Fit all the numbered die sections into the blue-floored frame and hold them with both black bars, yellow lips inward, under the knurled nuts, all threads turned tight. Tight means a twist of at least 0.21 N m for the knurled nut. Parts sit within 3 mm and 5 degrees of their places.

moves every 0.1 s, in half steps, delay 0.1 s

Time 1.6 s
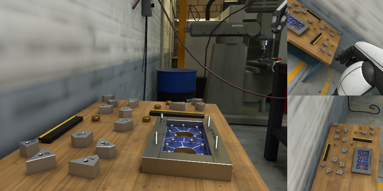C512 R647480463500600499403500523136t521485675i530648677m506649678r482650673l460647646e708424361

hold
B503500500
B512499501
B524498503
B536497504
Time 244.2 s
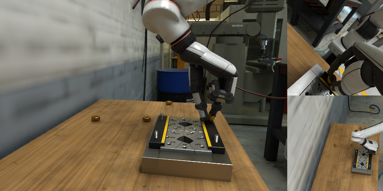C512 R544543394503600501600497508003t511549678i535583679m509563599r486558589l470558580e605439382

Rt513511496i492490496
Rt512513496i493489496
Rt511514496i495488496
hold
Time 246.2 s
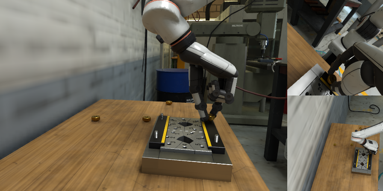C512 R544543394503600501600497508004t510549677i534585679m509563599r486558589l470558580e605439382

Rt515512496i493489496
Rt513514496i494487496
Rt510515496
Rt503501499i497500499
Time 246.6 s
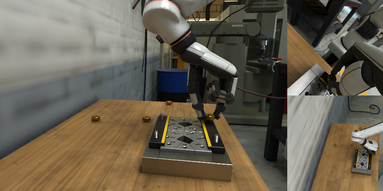C512 R544543394503600500600497508009t523546677i523588679m509563599r486558589l470558580e605439382

Rt502498499i499503499
Rt501497499i499504499
Rt497498500i504503500
Rt489500500i511500501
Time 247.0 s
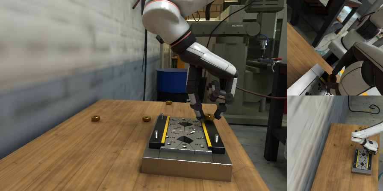C512 R544543394503600500600497508013t525543677i522591678m510563599r486558589l470558580e605439382

Rt482505500i516495500
Rt483508500i515492500
Rt491509500i508492500
Rt502511499i500490499
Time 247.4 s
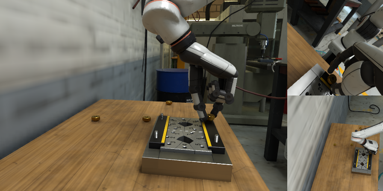C512 R544543394503600500600497508005t506548677i540586678m509563599r486558589l470558580e605439382

Rt508512498i494488497
Rt510512498i494488496
Rt511508499i495492497
Rt512508499i495492497
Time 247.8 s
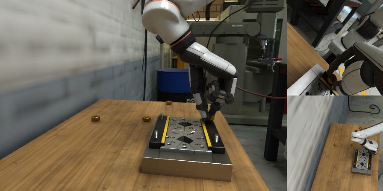C512 R543543394503600501600497508000t507553677i538580678m509563599r486558589l470558580e605439382

Rt513508498i494493497
Rt513509497i492492496
Rt514509497i492492496
Rt514511496i492490496
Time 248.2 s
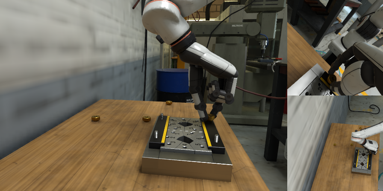C512 R544543394503600501600497508004t512549677i533585679m509563599r486558589l470558580e605439382

Rt513513496i494489496
Rt511514496i495487496
Rt509515496
Rt505499499i498501500
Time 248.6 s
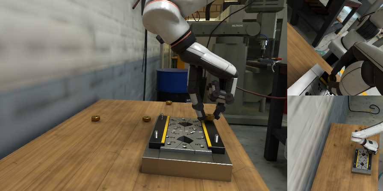C512 R544543394503600500600497508009t522546677i523588679m509563599r486558589l470558580e605439382

Rt503497499i499504500
Rt500497499i502503499
Rt492499500i508501500
Rt484503500i514497500
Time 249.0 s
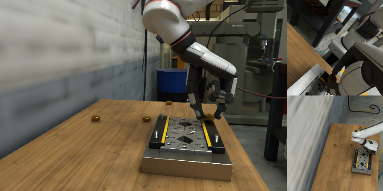C512 R544543394503600501600497508013t525543676i523591678m510563599r486558589l470558580e605439382

Rt482507500i516493500
Rt487509500i511492500
Rt497510500i503491499
Rt506512499i496489498
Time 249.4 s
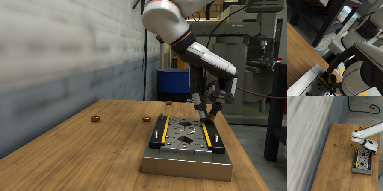C512 R544543394503600500600497508003t505550677i541584679m509563599r486558589l470558580e605439382

Rt510513498i493488497
Rt511509499i494491497
Rt512509499
Rt513508498i495491496
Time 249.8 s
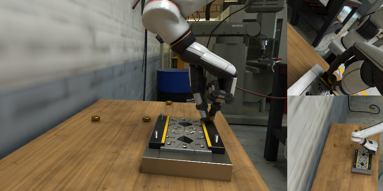C512 R543543394503600501600497508000t507551677i537582679m509563599r486558589l470558580e605439382

Rt513509497i493492496
Rt514510497i492491496
Rt514511496i492490496
Rt513513496i493489496
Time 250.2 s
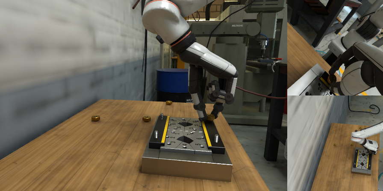C512 R544543394503600500600497508007t515547678i531586679m509563599r486558589l470558580e605439382

Rt511514496i494488496
Rt509515496i497487496
Rt504500499i498500500
Rt502497499i499504500
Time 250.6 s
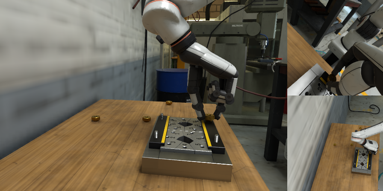C512 R544543394503600500600497508008t524546678i522588678m509563599r486558589l470558580e605439382

Rt501497499
Rt495498500i505503500
Rt487501500i512499500
Rt482506500i517495500
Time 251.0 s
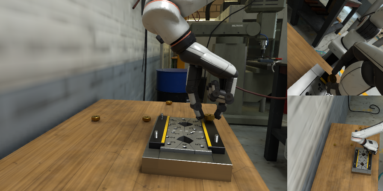C512 R544543394503600500600497508014t522543677i525592679m509563599r486558589l470558580e605439382

Rt484508500i514492500
Rt493509500i506492499
Rt503511499i498490498
Rt510513498i494488497
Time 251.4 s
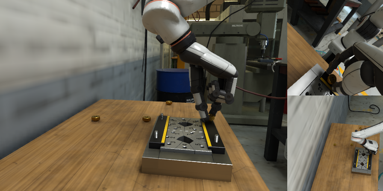C512 R544543394503600500600497508001t505551677i540583678m509563599r486558589l470558580e605439382

Rt512509499
Ri495492498
R502500501t511508499i494492497
Rt512508497i493492496
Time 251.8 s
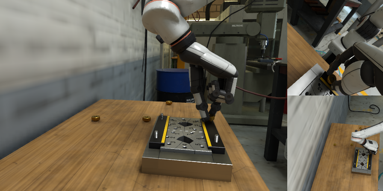C512 R544543394503600501600497508000t508552677i537582679m509563599r486558589l470558580e605439382

Rt513509497i493492496
Rt515510496i493491496
Rt514511496i493490496
Rt514513496i494489496
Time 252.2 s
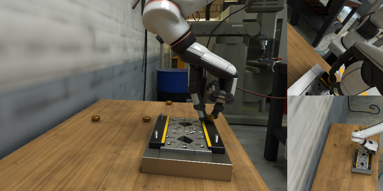C512 R544543394503600501600497508007t515547677i530586679m509563599r486558589l470558580e605439382

Ri495487496
Rt506502500i496500500
Rt504499499i498502499
Rt503497499i500503499
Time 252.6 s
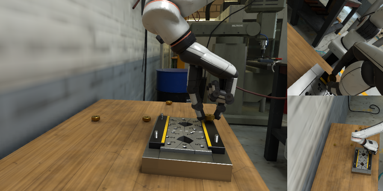C512 R544543394503600500600497508011t523544678i522590679m510563599r486558589l470558580e605439382

Rt499498499i502502499
Rt491500500i509500500
Rt483504500i515496500
Rt482508500i516493500
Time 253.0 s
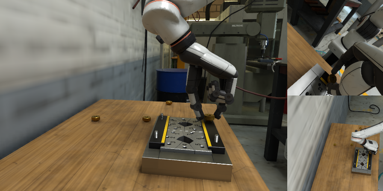C512 R544543394503600501600497508014t519543677i528591678m509563599r486558589l470558580e605439382

Rt489509500i510492500
Rt500510499i502491499
Rt508512499i495488498
Rt510513498i493488497
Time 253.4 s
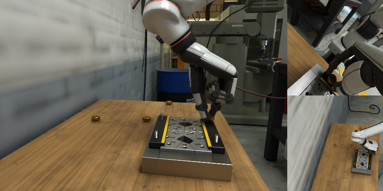C512 R543543394503600500600497508000t506551677i540582678m509563599r486558589l470558580e605439382

Rt511509499i494491497
Rt512509499i495492497
Rt513509498i494492497
Rt513510497i493492496
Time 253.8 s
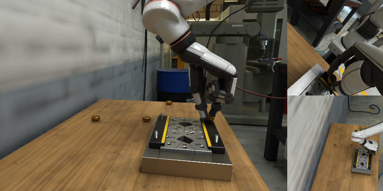C512 R543543394503600500600497508002t509550678i537583679m509563599r486558589l470558580e605439382

Rt513511496i492491496
Rt513512496i492490496
Rt512513496i493488496
Rt511514496
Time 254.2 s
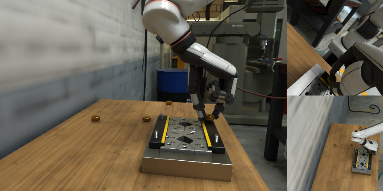C512 R544543394503600500600497508008t518546677i527587679m509563599r486558589l470558580e605439382

Ri498487496
Rt503500499i498501500
Rt502497499i499504500
Rt500497499
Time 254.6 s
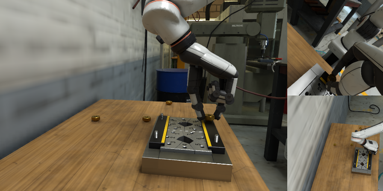C512 R544543394503600500600497508010t524545677i522589679m510563599r486558589l470558580e605439382

Rt494498499i506502499
Rt486502500i513499500
Rt482506500i517494500
Rt486509500i513492500
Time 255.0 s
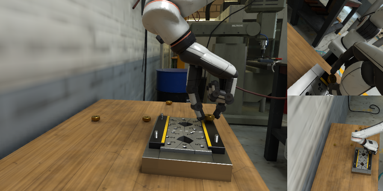C512 R544543394503600500600497508012t515544677i532591678m509563599r486558589l470558580e605439382

Rt495510500i505491499
Rt505511499i497489498
Rt509512499i493488497
Rt511509499i494491498
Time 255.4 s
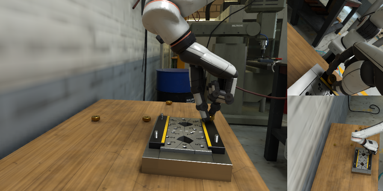C512 R543543394503600500600497508000t507553677i539581678m509563599r486558589l470558580e605439382

Rt511508499i495492497
Rt512508498i495492496
Rt513508497i494492496
Rt514509497i493492496
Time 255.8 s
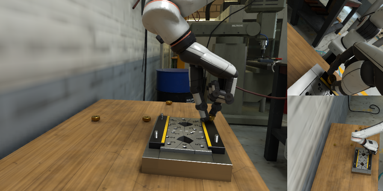C512 R544543394503600501600497508001t509551677i536583678m509563599r486558589l470558580e605439382

Rt514510496i492491496
Rt514512496i492489496
Rt513513496i494488496
Rt511515496i496487496
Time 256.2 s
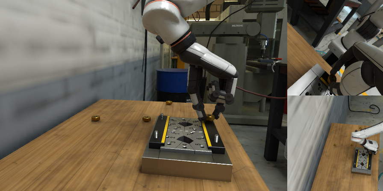C512 R544543394503600501600497508009t518545677i526588679m509563599r486558589l470558580e605439382

Rt505502499i497499499
Rt503499499i499502499
Rt501497500i500503500
Rt497498500i504502500
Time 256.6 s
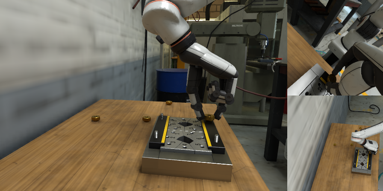C512 R544543394503600500600497508012t525544677i522590678m510563599r486558589l470558580e605439382

Rt489501500i510500500
Rt483505500i516496500
Rt483508500i515493500
Rt491509500i508492500
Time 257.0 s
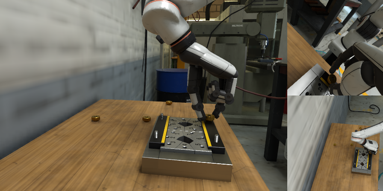C512 R544543394503600500600497508010t511545677i536589678m509563599r486558589l470558580e605439382

Rt501511499i499490499
Rt508513498i494487497
Rt510513498i494488497
Rt511508499i495492497
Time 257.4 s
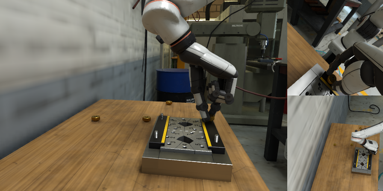C512 R543543394503600501600497508000t506553677i538581678m509563599r486558589l470558580e605439382

Rt512508499i495492497
Rt513508497i494492496
Rt513509497i493492496
Rt514510496i493491496
